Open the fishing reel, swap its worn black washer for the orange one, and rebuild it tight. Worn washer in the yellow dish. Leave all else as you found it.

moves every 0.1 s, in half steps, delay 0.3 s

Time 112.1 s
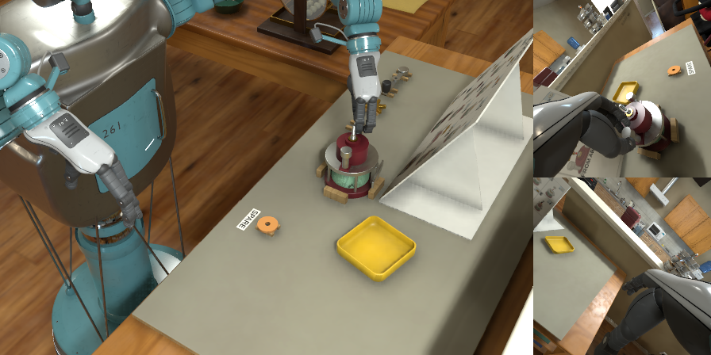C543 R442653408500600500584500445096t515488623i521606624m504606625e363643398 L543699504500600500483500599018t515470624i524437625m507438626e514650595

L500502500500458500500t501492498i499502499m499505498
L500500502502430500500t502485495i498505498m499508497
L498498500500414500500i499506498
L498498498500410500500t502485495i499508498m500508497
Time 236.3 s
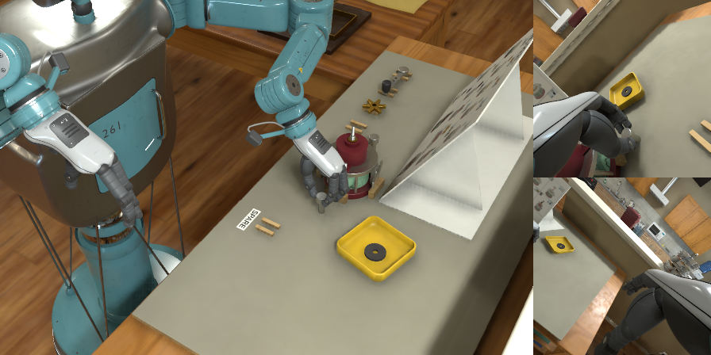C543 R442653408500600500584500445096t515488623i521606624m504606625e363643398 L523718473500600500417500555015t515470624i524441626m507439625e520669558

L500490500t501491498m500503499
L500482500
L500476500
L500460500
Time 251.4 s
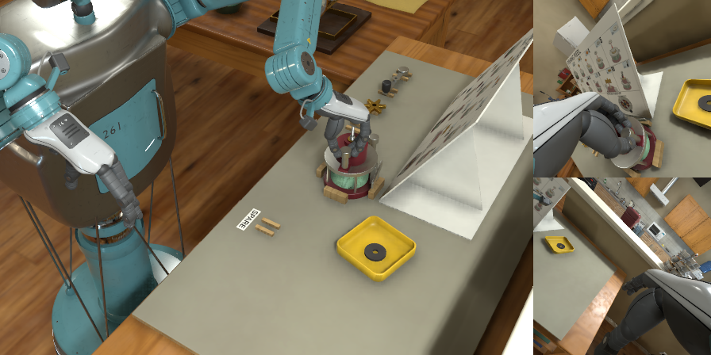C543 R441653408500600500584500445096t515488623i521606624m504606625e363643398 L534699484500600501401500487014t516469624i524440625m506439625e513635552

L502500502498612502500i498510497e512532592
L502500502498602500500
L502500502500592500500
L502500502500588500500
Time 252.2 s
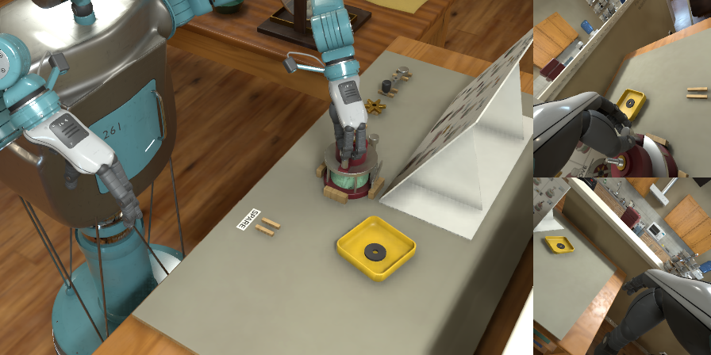C543 R442653408500600500584500445096t515488623i521606624m504606625e363643397 L534699484500600500478500598013t516468624i524440626m507439625e518648579

L504502501500600500500
L502502500500608502500e501522401
L502502500502610502500
L502502500502608500500t499482494
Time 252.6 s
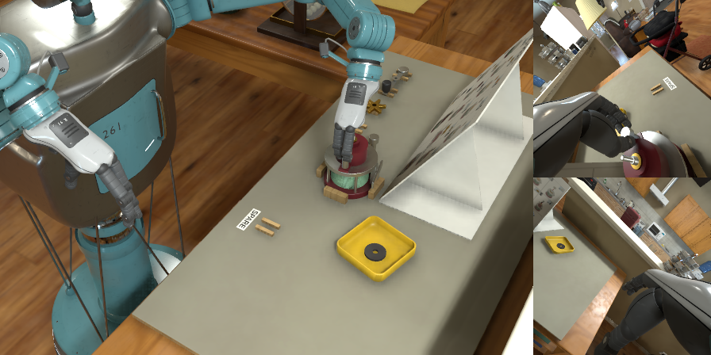C543 R441653408500600500584500445096t515488623i521606624m504606625e363643398 L534699484501600500544500590013t516468624i524440626m507439625e521657570

L502502500502592500500
L500500500502554500500
hold
hold
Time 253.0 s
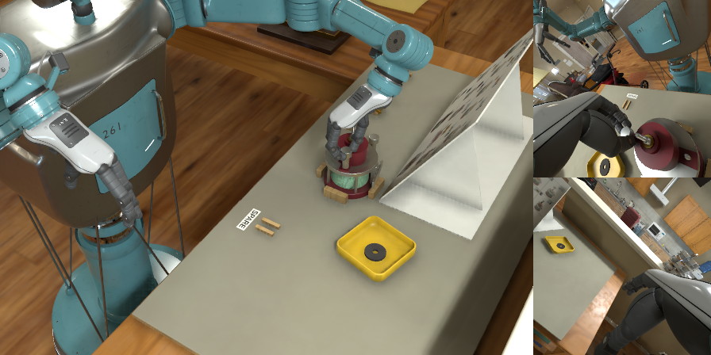C543 R441653408500600500584500445096t515488623i521606624m504606625e363643398 L535699484500600499594500535013t516468624i524440626m507439625e517658545

Lt498486496i498509497m499508497
Lt499492498i499505498m500505498
L500500500500498500500t500498500i500501500m500501500
L500500498500484500500t501500500i500499500m500499500
L500498500500448500500t500501500i500498500m500498500e525496574
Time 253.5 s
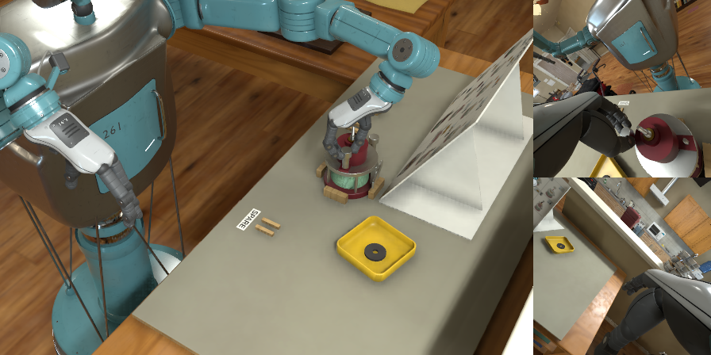C543 R442653408500600500584500445096t515488623i521606624m504606625e363643398 L534699485500600500596500528014t515468624i524440626m506439625e515658541

L500498500500414500500t500501500i500498500m500498500
L500496502498394502500t500502500i500498500m500497500
L500496502498388502500t500503500i500497500m500497500e510484624
L498496502498390502500t500501500
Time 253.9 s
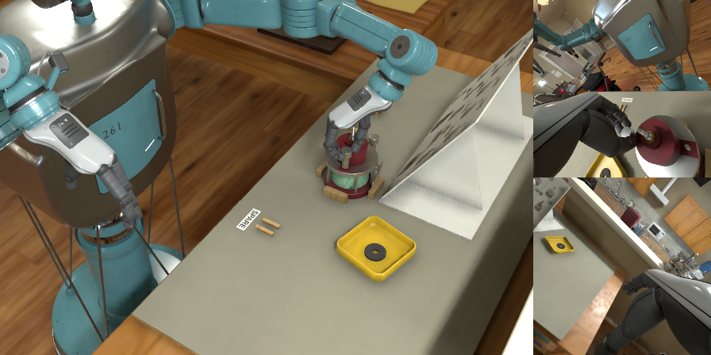C543 R442653408500600500584500445096t515488623i521606624m504606625e363643397 L535699484501600501586499551018t515470625i524437626m506437625e519658554

L498496500498396500500e490454577
L498498502498404500500
L498498500498410500500t500501500i500499500
L498500500498414502500e485448510
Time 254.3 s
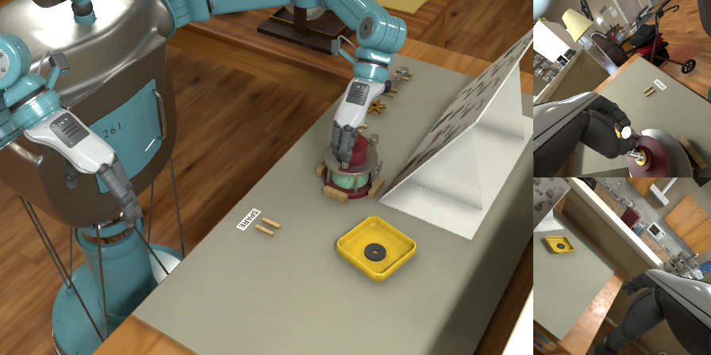C543 R442653408500600500584500445096t515488623i521606624m504606625e363643398 L534698485500600501525499597022t515471624i524435626m506434626e520652575

L498498500498414502500
L498498500498412500500e497482477
L500500498500406500500
L502502498500396500500
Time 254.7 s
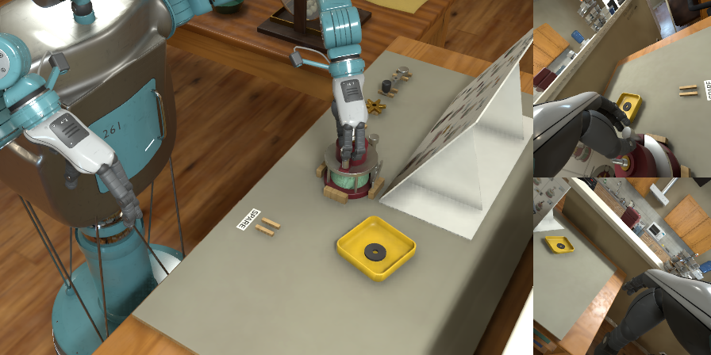C543 R442653408500600500584500445096t515488623i521606624m504606625e363643397 L534698485500600500461500592024t515472624i524434626m506434626e516641578

L500502498500388500500
L500502498500384498500e485478399
L500504498502384500500
L498504498502384500500e470488391
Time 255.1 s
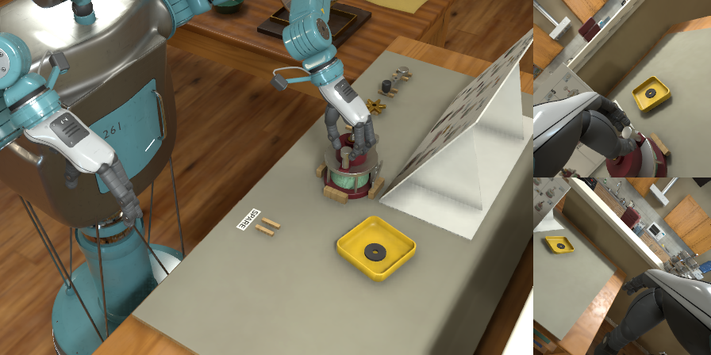C543 R442653408500600500584500445096t515488623i521606624m504606625e363643398 L534698485500600500410500544024t515472624i524433626m506434626e516638566

L498504500502406500500
L498500500502450498500
L498502502502484500500
hold
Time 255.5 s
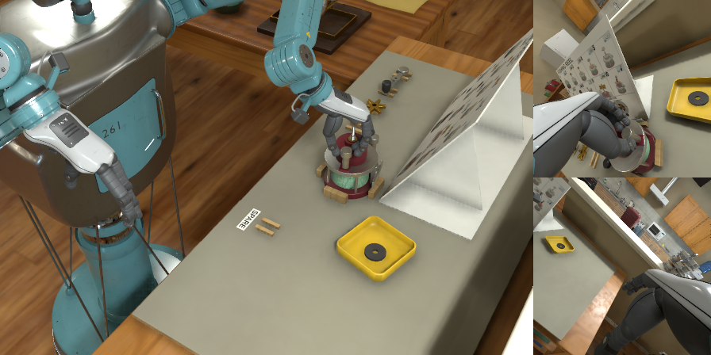C543 R442653408500600500584500445096t515488623i521606624m504606625e363643398 L534699484500600500407500464024t515472624i524433626m506434626e511636545

hold
hold
hold
Lt500497500i500504500m500503500
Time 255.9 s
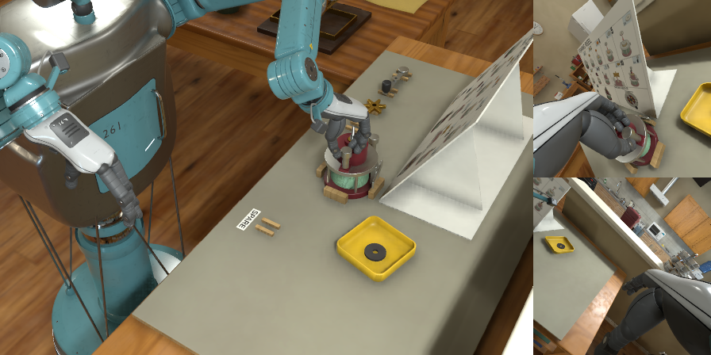C543 R442653408500600500584500445096t515488623i521606624m504606625e363643398 L534699484501600500412501452024t515472624i524433626m506434626e511637543

Lt500495500i500507500m500505500
L502500498t500495500m500505500
L502500498500502500500t500495500i499505500m500506500
L500500500500506500500t500499499i499503499m500501499
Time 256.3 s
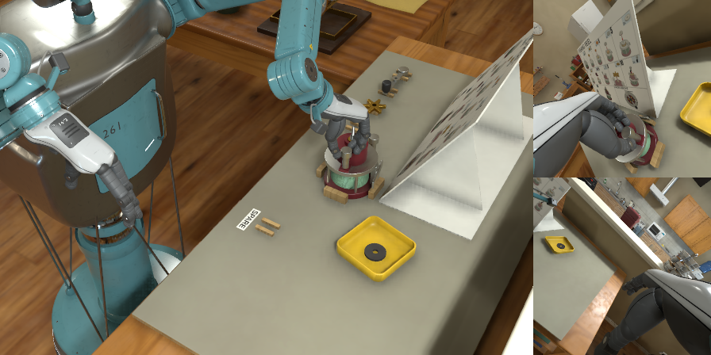C543 R442653408500600500584500445096t515488623i521606624m504606625e363643398 L534699484500600501412501452019t515470624i524437626m506436626e511637543

L500500500500518500500t501492497i499506498m500503498
L500502500500554500500t502484495i498509497m500506497e512492546
L500500500498590500500t502479493i498511496m499509496
L500500502498608502500e521496602
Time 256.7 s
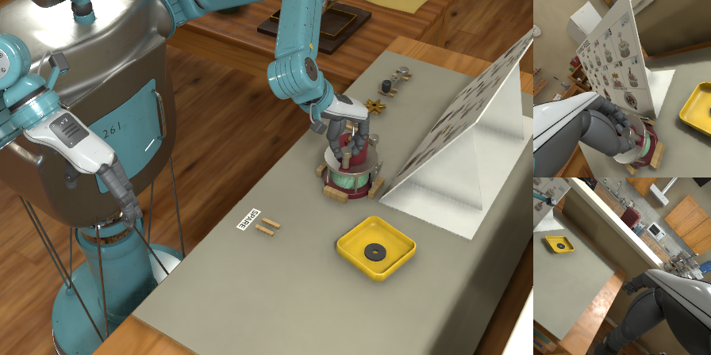C543 R442653408500600500584500445096t515488623i521606624m504606625e363643398 L534699484500600501410501457016t515469624i524439626m506439625e511636545

L500500502500612502500i498511496
L500500502500614500500
L500500502500612500500
L500500502500602500500e508532566
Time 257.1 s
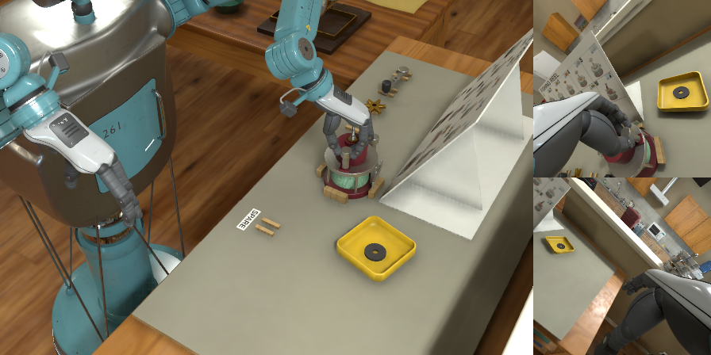C543 R442653408500600500584500445096t515488623i521606624m504606625e363643398 L534699484500600500404500528013t515468624i524440626m505439625e515636563

L502500500498592502500
L502500500498588502500
L502500500500586500500
L502500500500584500500
